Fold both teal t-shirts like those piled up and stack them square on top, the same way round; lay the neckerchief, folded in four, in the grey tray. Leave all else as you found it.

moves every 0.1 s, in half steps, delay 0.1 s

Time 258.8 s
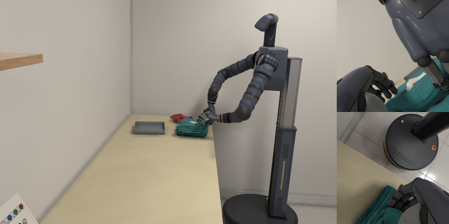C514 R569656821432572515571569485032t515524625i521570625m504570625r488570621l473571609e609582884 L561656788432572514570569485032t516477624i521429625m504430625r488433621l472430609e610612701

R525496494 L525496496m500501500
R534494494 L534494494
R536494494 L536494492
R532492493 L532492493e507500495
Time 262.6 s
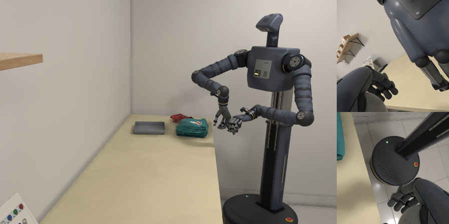C514 R583645740456585471570553547030t515524624i521569625m504569625r488570621l473571609e552578807 L601645712456585470570553548030t515476624i521431625m504431625r488431621l472429609e692611676

L500498500 B500500569
R500500502 B500500564
B500500558
B500500552
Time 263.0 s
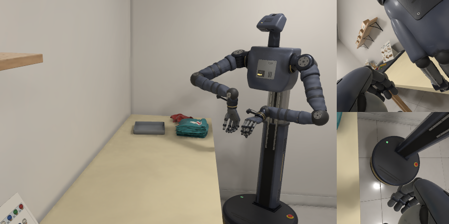C514 R593645721463585462559553561030t515524624i521569625m504569625r488570621l473571609e550578781 L617645698464585461558553561030t515476624i521431625m504431625r488431621l472429609e714611682

B500500545
B500500537
L498500502 B500500529
R498500502 B500500521
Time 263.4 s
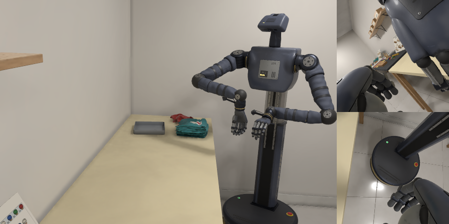C514 R602645711469585457550553569030t515524624i521569625m504569625r488570621l473571609e551578763 L630645691469585457549553569030t515476624i521431625m504431625r488431621l472429609e727611689

L498500502500502500500 B500500513
B501500505
B510500501
B525500499
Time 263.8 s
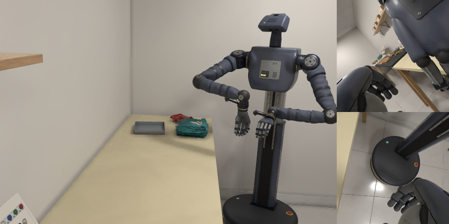C514 R605645708471585456546553571030t515524624i521569625m504569625r488570621l473571609e551578758 L633645689471585456547553571030t515476624i521431625m504431625r488431621l472429609e731611691

R497502495 B540500499
B549500500
B554500500
B553500500
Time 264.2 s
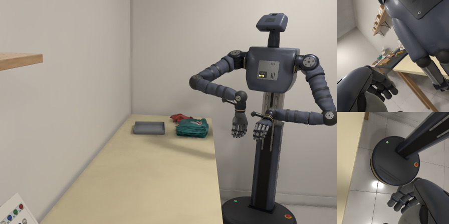C514 R597645695471585455546553571030t515524624i521569625m504569625r488570621l473571609e544578745 L625644677471585455547553571030t515476624i521431625m504431625r488431621l472429609e723611678

B546500500
B533500500
B517500500
B504500499
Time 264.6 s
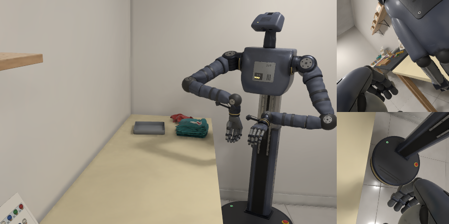C514 R587645677471585456547553571030t515524624i521569625m504569625r488570621l473571609e533578728 L614645659471585456547553571030t515476624i521431625m504431625r488431621l472429609e713611661

B499500494
B499500488
B500500481
B500500475
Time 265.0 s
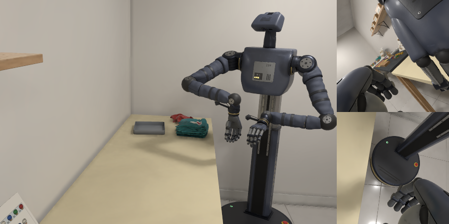C514 R586644679470585456548553570030t515524624i521569625m504569625r488570621l473571609e532578729 L613644660470585456548553570030t515476624i521431625m504431625r488431621l472429609e711611659

L496502497 B500500470
B500500464
R501498504 B500500459
B500500454
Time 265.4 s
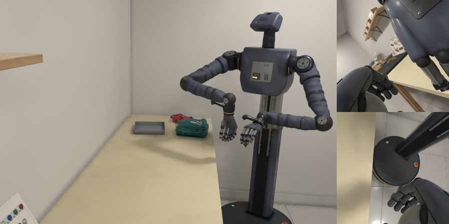C514 R579645684466585459554553566030t515524624i521569625m504569625r488570621l473571609e531578740 L605645663466585459554553565030t515476624i521431625m504431625r488431621l472429609e702611655

R498500502 B500500449
L498500500 B500500444
L498500502 B500500439
B500500435
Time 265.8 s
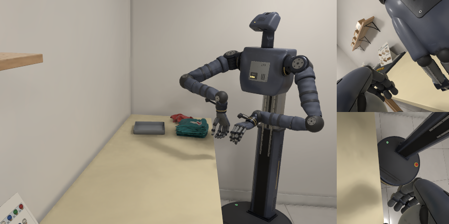C514 R570645697460585465563553557030t515524624i521569625m504569625r488570621l473571609e531578760 L592645672460585465563553556030t515476624i521431625m504431625r488431621l472429609e687611649

R500500502500502500500 B500500432
R500500500 B500500428
B500500425
B500500422
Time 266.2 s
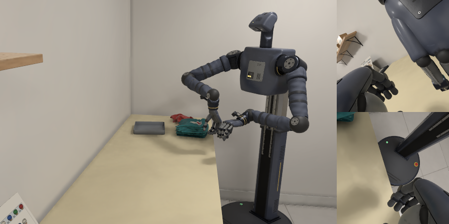C514 R561645716454585474574553542030t515524624i521569625m504569625r488570621l473571609e536578785 L578645687454585473574553542030t515476624i521431625m504431625r488431621l472429609e666611645

B500500420
B500500418
B500500417
B500500415
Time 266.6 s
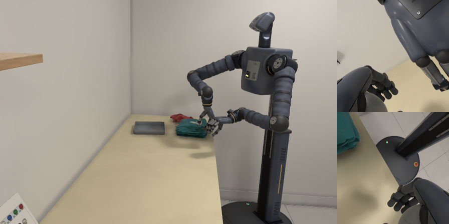C514 R556645740449585486582553523030t515524624i521569625m504569625r488570621l473571609e548578813 L565645708449585485582553523030t515476624i521431625m504431625r488431621l472429609e640611645

B500500414
B500500414
B500500415
B500500415
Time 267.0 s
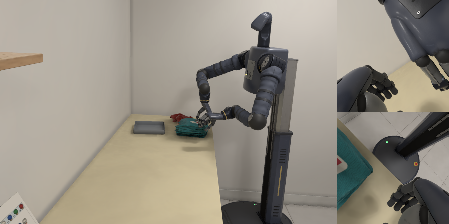C514 R556645766447585499585553501030t515524624i521569625m504569625r488570621l473571609e568578839 L557645732447585499585553502030t515476624i521431625m504431625r488431621l472429609e614611653

B500500416
B500500418
B500500420
B500500422
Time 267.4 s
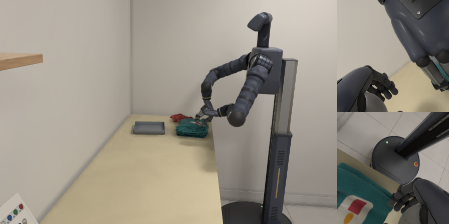C514 R564645791449585513582553480030t515524624i521569625m504569625r488570621l473571609e593578858 L556645758448585512582553480030t515476624i521431625m504431625r488431621l472429609e591611667

B500500425
B500500428
B500500432
B500500436
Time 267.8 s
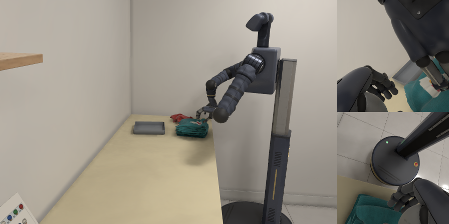C514 R576645811453585524576553461030t515524624i521569625m504569625r488570621l473571609e619578870 L561645781452585524576553462030t515476624i521431625m504431625r488431621l472429609e574611684

B500500440
B500500444
B500500448
B500500454
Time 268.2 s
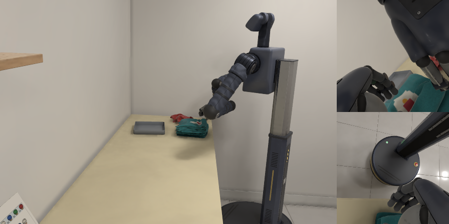C514 R588645824458585532567553448030t515524624i521569625m504569625r488570621l473571609e642578874 L568645798458585532567553448030t515476624i521431625m504431625r488431621l472429609e563611700

B500500459
B500500465
L498500498 B500500470
B500500476
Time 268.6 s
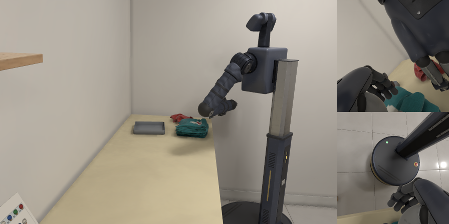C514 R598645832463585538560553440030t515524624i521569625m504569625r488570621l473571609e658578875 L575645809462585537560553440030t515476624i521431625m504431625r488431621l472429609e557611712

R498500498 B500500482
R498500498500498500500 B500500488
B500500494
hold
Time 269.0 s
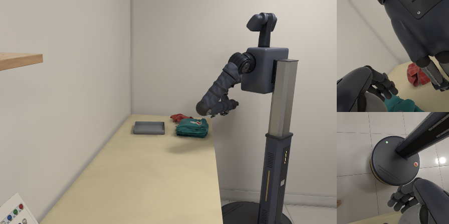C514 R603645835465585539557553437030t515524624i521569625m504569625r488570621l473571609e665578875 L578645813464585539556553437030t515476624i521431625m504431625r488431621l472429609e555611718

hold
R493498507491514503500t500495500i500505500m500505500r500505500l500505500 L501498496
R487496516483526503500t500493500i500507500m500507500r500507500l500507500 L501498492
R484496520479530504500 L502496490
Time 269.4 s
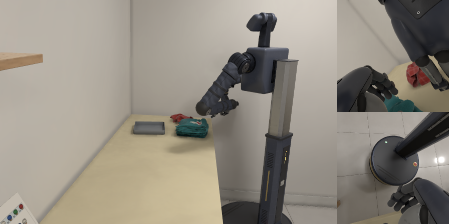C514 R603645836466585539554552433031t515524624i521570625m504570625r488571621l473573609e667578875 L578645813465585540556553437030t515476624i521431625m504431625r488431621l472429609e555611718

R484496520479532504500 L502496490
R484496520479532504500 L502496488
R484496520479532504500 L502496486
R484496520479532504500 L503496484
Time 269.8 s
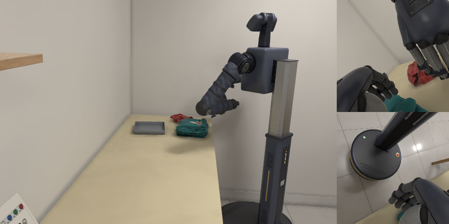C514 R600644840471590532534541415043t515518624i521576625m504576625r488577621l473578609e672579875 L579644811465585539556553437030t515476624i521431625m504431625r488431621l472429609e555611716

R486496520479532504500 L501494484
R487496518479530504500 L501494484
R484496520479530504500 L503494484
R486496520479532504500 L503494484
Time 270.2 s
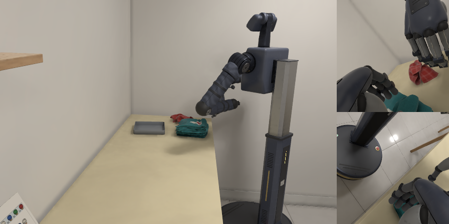C514 R596643844475594524511527404043t515518624i521576625m504576625r488577621l473578609e677580875 L579643807465585540556553437030t515476624i521431625m504431625r488431621l472429609e554610713

R486496520479532504500 L503494484
R484496520479530504500 L503494482
R484496520479530504500 L503494482
R487496518481532505500 L503494482
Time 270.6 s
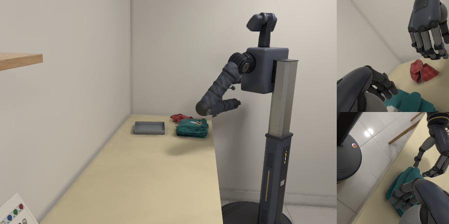C514 R593642848477596514487511401043t515518624i521576625m504576625r488577621l473578609e681582875 L580641804465585540556553437030t515476624i521431625m504431625r488431621l472429609e554610711

R487498518481532505500 L503494482
R486496520479532504500 L501494482
R486496520479530504500 L501494482e494492491
R484496520479530504500 L503494482
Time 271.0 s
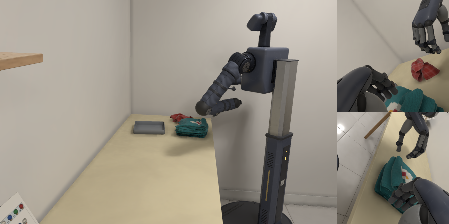C514 R590642852476597504464495407043t515518624i521576625m504576625r488577621l473578609e685584874 L580640800465585540556553437030t515476624i521431625m504431625r488431621l472429609e554609708

R485498518479532504500 L503494484
R487498518479532504500 L501496484
R487498518481530505500 L501496484
R486498520481530505500 L502494486
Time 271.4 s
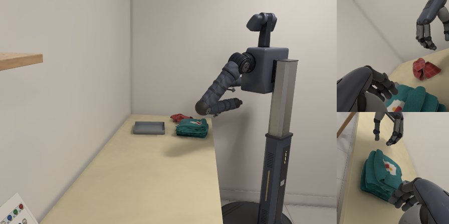C514 R587641856473596494444479420043t515518624i521576625m504576625r488577621l473578609e688587872 L581639796465585539556553437030t515476624i521431625m504431625r488431621l472429609e553607705

R487498518479532504500 L502494486
R487496518479532504500 L502496488
R489496518479532504500 L502496488
R489498518479532504500 L502496490500498500500
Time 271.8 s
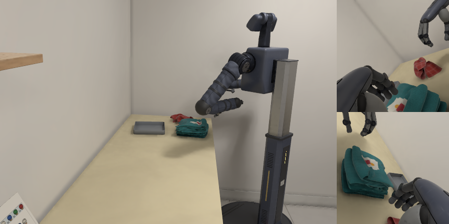C514 R584640859468594487428466440043t515518624i521576625m504576625r488577621l473578609e691589871 L581638793465585540556553437030t515476624i521431625m504431625r488431621l472429609e553606703

R487498518481528503500 L502498490
R492498511489518502500
hold
hold
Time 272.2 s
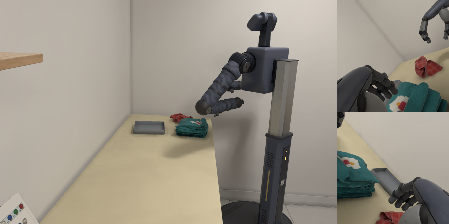C514 R581639863462591482419458460043t515518624i521576625m504576625r488577621l473578609e693591869 L581637791464585539557553437030t515476624i521431625m504431625r488431621l472429609e553606702

R500500500
hold
Re498480514
Re496462526
Re493456527
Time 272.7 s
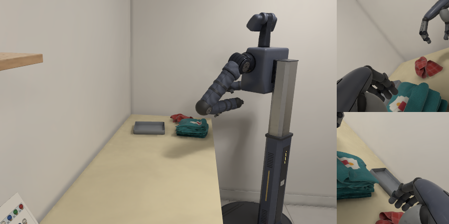C514 R581640863462591482419458460043t515518624i521576625m504576625r488577621l473578609e693589870 L581637791464585539557553437030t515476624i521431625m504431625r488431621l472429609e553606702

Re492460523
Re490462521
Re491464519
Re487464518
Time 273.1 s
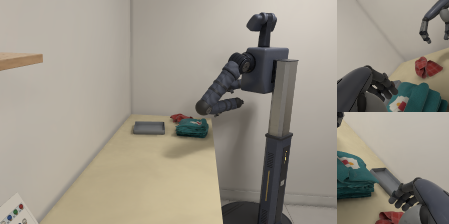C514 R581640863462591482418458460043t515518624i521576625m504576625r488577621l473578609e692581875 L581637791464585539557553437030t515476624i521431625m504431625r488431621l472429609e553606702

Re487466516
Re485468514
Re486468512
Re484470511
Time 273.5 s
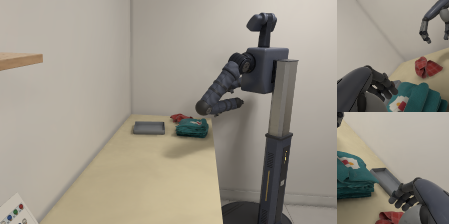C514 R581640863462591482418458460043t515518624i521576625m504576625r488577621l473578609e689573879 L581637791464585539557553437030t515476624i521431625m504431625r488431621l472429609e553606702

Re484472509 L500500500
R496500499500504500500
R490504498500512500500
R484508497498518500500
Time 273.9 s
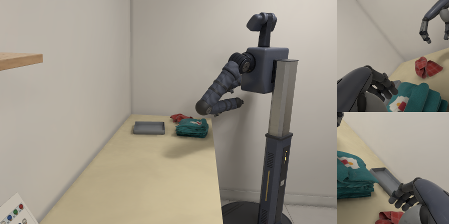C514 R581640863462591483418458461043t515518624i521576625m504576625r488577621l473578609e686568881 L581637792464585539557553437030t515476624i521431625m504431625r488431621l472429609e553606702

R480508497500520500500
R480510497500522500500
R478512496500526500500
R476512498500528500500
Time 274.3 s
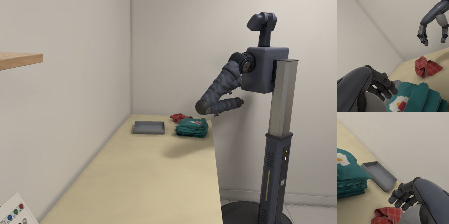C514 R577642863460591488413458474043t515518624i521576625m504576625r488577621l473578609e685570880 L581637792464585539557553437030t515476624i521431625m504431625r488431621l472429609e553606702

R474510497500530500500
R472512499502532500500
R472514499502532500500
R470514497500534502500
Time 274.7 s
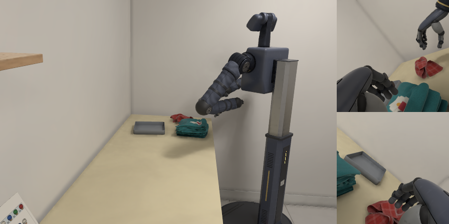C514 R571644863458591497409458494043t515518624i521576625m504576625r488577621l473578609e682573879 L581637792464585539557553437030t515476624i521431625m504431625r488431621l472429609e553606702

R470514497500534502500
R470514497500534500500
R468514498500536500500
R468514498502536500500
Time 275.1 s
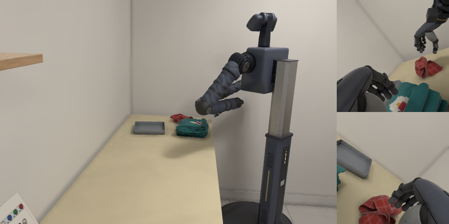C514 R565648863459591507411458517043t515518624i521576625m504576625r488577621l473578609e677581875 L581637792464585539557553437030t515476624i521431625m504431625r488431621l472429609e553606702

R468514496502536500500
R468514496500534500500
R470514497500534500500
R470514497502532500500
